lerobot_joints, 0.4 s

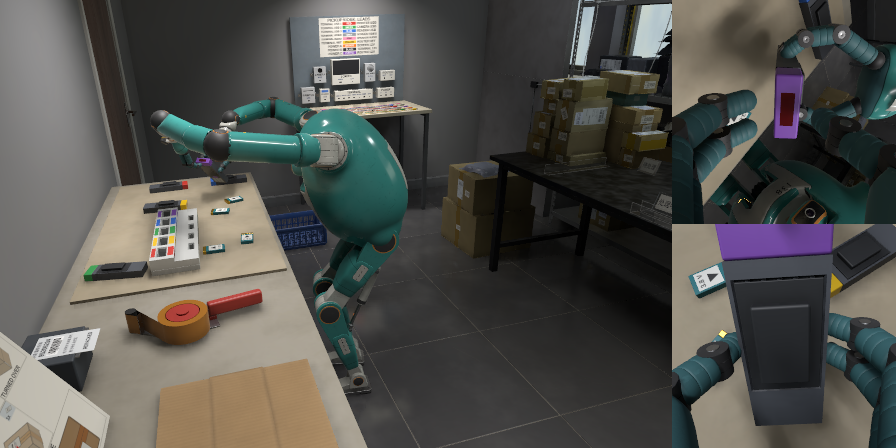R joints 94 86 -61 124 -79 43 -95, 496 -108 129, 31 65 -70, 90 -43 0, 51, tips 0 -35 145, 12 33 146, -12 34 146. L joints 118 46 -72 70 -42 79 -66, 531 -38 194, -30 -64 -71, -30 -64 71, 38, tips 0 28 145, 12 -27 146, -12 -27 146. Torso joints 396. Base. Camera 163 1762 637, -7 -92 -38, -100 9 -3
{"right_j1.pos": 94.3, "right_j2.pos": 85.7, "right_j3.pos": -61.1, "right_j4.pos": 123.8, "right_j5.pos": -79.0, "right_j6.pos": 43.1, "right_j7.pos": -94.9, "right_grip.pos": 41, "right_thumb_x.pos": 0.0, "right_thumb_y.pos": -35.1, "right_thumb_z.pos": 144.9, "right_index_x.pos": 11.5, "right_index_y.pos": 33.4, "right_index_z.pos": 146.4, "right_middle_x.pos": -11.5, "right_middle_y.pos": 33.6, "right_middle_z.pos": 146.2, "left_j1.pos": 117.8, "left_j2.pos": 46.5, "left_j3.pos": -72.0, "left_j4.pos": 69.9, "left_j5.pos": -42.4, "left_j6.pos": 78.8, "left_j7.pos": -66.1, "left_grip.pos": 30, "left_thumb_x.pos": 0.0, "left_thumb_y.pos": 28.1, "left_thumb_z.pos": 145.1, "left_index_x.pos": 11.5, "left_index_y.pos": -27.0, "left_index_z.pos": 146.2, "left_middle_x.pos": -11.5, "left_middle_y.pos": -27.0, "left_middle_z.pos": 146.2, "t1.pos": 396.4, "forward.pos": 0.0, "left.pos": 0.0, "turn_left.pos": 0.0}

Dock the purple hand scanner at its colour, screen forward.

{"right_j1.pos": 94.2, "right_j2.pos": 85.8, "right_j3.pos": -61.1, "right_j4.pos": 123.8, "right_j5.pos": -78.9, "right_j6.pos": 43.1, "right_j7.pos": -95.0, "right_grip.pos": 29, "right_thumb_x.pos": 0.0, "right_thumb_y.pos": -3.0, "right_thumb_z.pos": 134.8, "right_index_x.pos": 11.5, "right_index_y.pos": 6.4, "right_index_z.pos": 138.4, "right_middle_x.pos": -11.5, "right_middle_y.pos": 7.6, "right_middle_z.pos": 139.3, "left_j1.pos": 117.1, "left_j2.pos": 47.6, "left_j3.pos": -72.3, "left_j4.pos": 74.2, "left_j5.pos": -43.4, "left_j6.pos": 75.1, "left_j7.pos": -63.5, "left_grip.pos": 30, "left_thumb_x.pos": 0.0, "left_thumb_y.pos": 28.4, "left_thumb_z.pos": 145.2, "left_index_x.pos": 11.5, "left_index_y.pos": -27.1, "left_index_z.pos": 146.1, "left_middle_x.pos": -11.5, "left_middle_y.pos": -27.1, "left_middle_z.pos": 146.1, "t1.pos": 396.5, "forward.pos": 0.0, "left.pos": 0.1, "turn_left.pos": 0.0}
